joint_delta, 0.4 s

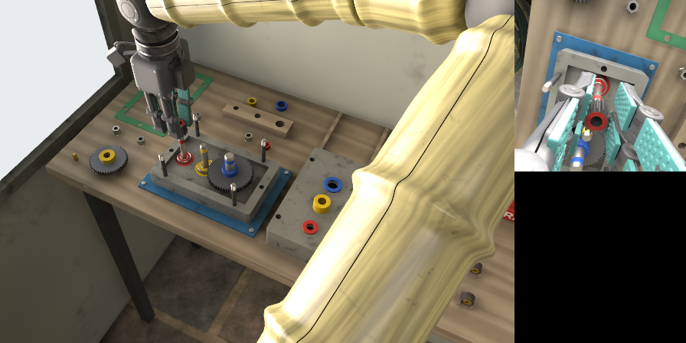R joints 125 29 58 110 -64 -69 -7, 668 -38 123, -1 -1 -100, 96 -27 0, 22. Torso joints 535. Camera 116 -295 707, 62 12 -77, 20 -98 0

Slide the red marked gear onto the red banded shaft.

R493497490503491514503478
